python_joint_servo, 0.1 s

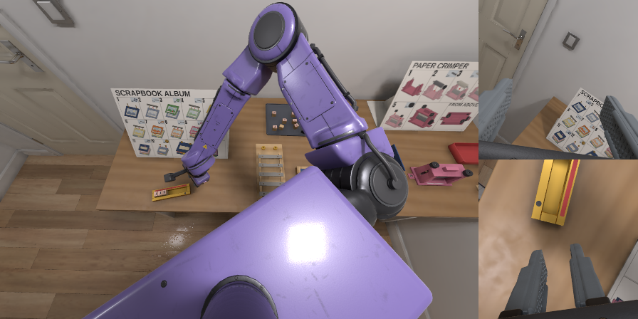R joints 110 11 42 117 56 40 11, 388 -12 880, 20 20 -96, 97 6 22, 27. L joints 170 0 -77 144 131 -119 92, 331 435 1260, 96 -27 -7, -23 -92 32, 94. Torso joints 834. Base. Head -33 64. Camera 102 -34 1529, 36 -24 -90, -54 -84 0
right.servo_j([1.921, 0.189, 0.726, 2.048, 0.976, 0.692, 0.198])
right.gripper.move(0.027)
left.servo_j([2.961, 0.005, -1.350, 2.510, 2.294, -2.079, 1.611])
left.gripper.move(0.094)
torso.move(0.834)
base.move(0.000, 0.000, 0.000)
head.move(-0.576, 1.122)

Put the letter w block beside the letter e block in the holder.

right.servo_j([2.057, 0.251, 0.558, 2.225, 0.776, 0.663, 0.119])
left.servo_j([2.961, 0.001, -1.350, 2.511, 2.294, -2.078, 1.612])
head.move(-0.573, 1.121)
